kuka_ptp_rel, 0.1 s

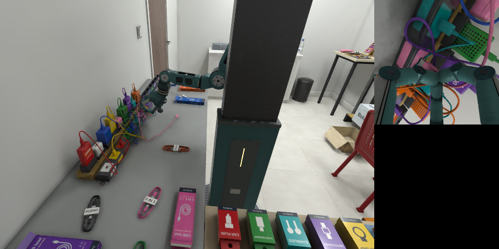R joints -81 13 81 4 -78 -10, 129 523 79, -3 83 -56, 0 56 83, 1, tips 0 -6 134, 9 5 137, -9 5 137. Torso joints 822. Base. Camera -819 175 580, 85 8 -53, 10 -99 1

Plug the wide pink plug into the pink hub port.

PTP_REL {A1 0.00, A2 -0.12, A3 0.22, A4 0.00, A5 -0.07, A6 0.01}
GRIP(0.0)
